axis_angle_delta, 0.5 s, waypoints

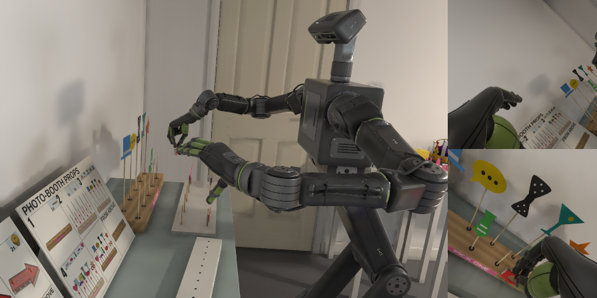R 543 -309 990, 7 -1 -100, 100 -7 7, 0, tips 15 40 123, 24 51 125, 6 52 124, -10 42 56, -22 41 51. L 446 423 1107, 55 -56 -62, -43 44 -79, 96, tips 15 12 123, 21 -106 124, 4 -106 125, -13 -107 122, -28 -104 102. Base. Camera 452 1234 1371, -6 -97 -24, -100 5 8

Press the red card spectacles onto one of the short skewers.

right position: 8.2 -11.8 3.4; rotation: -0.03 -0.24 -0.97 2.2; thumb: 0.2 1.4 -0.6; index: -0.2 -0.9 -0.4; middle: 0.0 -0.5 -0.3; ring: 0.0 0.0 0.0; little: 0.1 -0.1 0.1
left position: 0.0 0.0 0.0; rotation: 0.98 0.17 -0.05 0.1
base: 0.0 0.0 0.0
